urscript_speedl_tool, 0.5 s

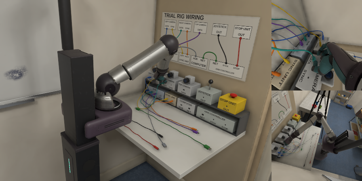R 221 509 1505, 56 70 44, -64 3 77, 12, tips 18 28 107, 18 66 108, 7 43 70, -10 41 62, -22 40 55. Base. Camera 683, 1 36 93, 100 -4 0

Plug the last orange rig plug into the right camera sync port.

speedl(in_tool([0.018, -0.046, -0.056, 0.25, 0.12, 0.51]), a=5)
rq_move(221)
set_thumb([-0.003, -0.002, 0.000])
set_index([-0.002, 0.002, 0.000])
set_middle([-0.002, 0.001, 0.004])
set_ring([0.000, 0.000, 0.007])
set_little([-0.001, 0.000, 0.002])
set_base([0.000, 0.000, 0.002])
